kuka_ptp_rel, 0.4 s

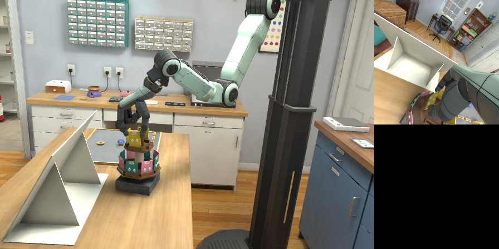R joints -36 26 94 -26 -100 49, 610 289 228, -8 5 -100, 92 -37 -9, 23, tips 19 27 149, 20 85 150, 8 52 86, -14 48 77. Torso joints 829. Base. Camera 639 1329 601, -19 -93 -31, -98 18 6

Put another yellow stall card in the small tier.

PTP_REL {A1 -2.39, A2 -2.67, A3 1.65, A4 -4.59, A5 3.30, A6 1.86}
GRIP(19.3)
